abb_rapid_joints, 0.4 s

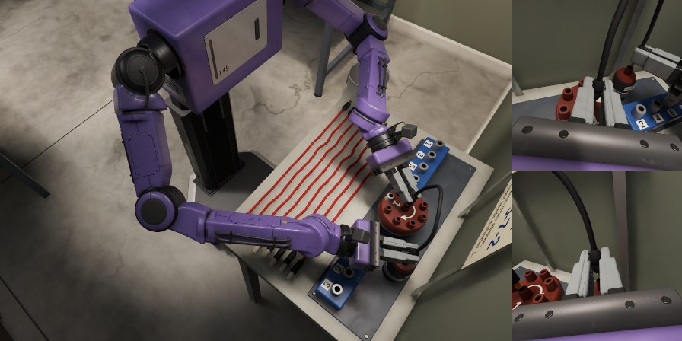R joints 45 35 125 83 14 7 37, 716 -98 148, 84 54 -9, 54 -84 0, 14. L joints 51 31 115 101 -10 55 43, 645 19 149, 87 -35 -35, -37 -93 0, 14. Torso joints 785. Base. Camera 645 -455 867, -37 34 -86, 73 69 -4
T_ROB_R: MoveAbsJ [45.0,34.8,124.7,82.9,13.7,7.1,37.1], vmax, fine, tool0;
T_ROB_R: g_MoveTo 14.0;
T_ROB_L: MoveAbsJ [50.5,30.9,114.6,101.5,-10.2,55.3,43.3], vmax, fine, tool0;
T_ROB_L: g_MoveTo 14.0;
Set_torso [785.0];
Set_base [0.0,0.0,0.0];

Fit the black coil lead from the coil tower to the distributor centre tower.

T_ROB_R: MoveAbsJ [44.5,34.2,124.9,82.0,13.4,6.4,37.1], vmax, fine, tool0;
T_ROB_R: g_MoveTo 0.0;
T_ROB_L: MoveAbsJ [50.1,30.9,114.6,101.1,-10.4,54.6,43.6], vmax, fine, tool0;
T_ROB_L: g_MoveTo 0.0;
Set_base [0.1,0.0,0.0];
